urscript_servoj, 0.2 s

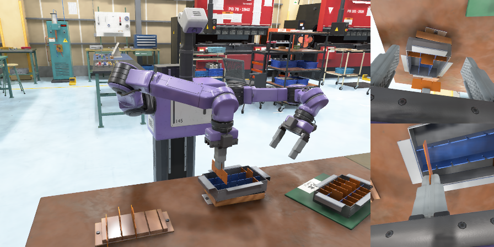R joints 124 19 62 87 -28 -95 85, 518 -58 141, 0 0 -100, 1 100 0, 1. L joints 98 66 92 103 -32 -92 -25, 497 210 146, 2 -54 -84, 100 2 1, 94. Torso joints 635. Base. Camera 1256 -462 560, -88 34 -32, 35 94 2
servoj([2.1672, 0.3370, 1.0829, 1.5106, -0.4933, -1.6523, 1.4875]) # right
rq_move(253) # right
servoj([1.7053, 1.1575, 1.6085, 1.8011, -0.5545, -1.6106, -0.4449]) # left
rq_move(0) # left
set_torso([0.635])
set_base([0.000, 0.000, 0.0000])

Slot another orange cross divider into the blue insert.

servoj([2.1459, 0.1691, 1.1199, 1.4139, -0.4560, -1.6465, 1.5417]) # right
rq_move(255) # right
servoj([1.7043, 1.1579, 1.6084, 1.8016, -0.5552, -1.6092, -0.4459]) # left
